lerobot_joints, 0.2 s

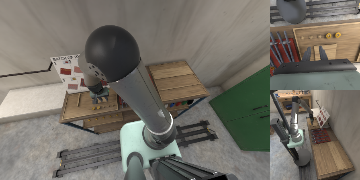R joints -55 24 -10 121 7 36 40, 335 307 79, 0 -1 -100, 0 100 -1, 28. Torso joints 508. Base. Camera 0 137 685, 52 -10 -85, -19 -98 0
{"j1.pos": -55.0, "j2.pos": 23.7, "j3.pos": -10.3, "j4.pos": 120.8, "j5.pos": 6.7, "j6.pos": 36.4, "j7.pos": 40.2, "grip.pos": 25, "t1.pos": 507.8, "forward.pos": 0.0, "left.pos": 0.0, "turn_left.pos": 0.0}

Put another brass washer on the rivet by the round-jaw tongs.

{"j1.pos": -59.7, "j2.pos": 26.4, "j3.pos": -9.2, "j4.pos": 117.6, "j5.pos": 6.8, "j6.pos": 36.7, "j7.pos": 46.1, "grip.pos": 25, "t1.pos": 507.7, "forward.pos": 0.0, "left.pos": 0.0, "turn_left.pos": 0.0}
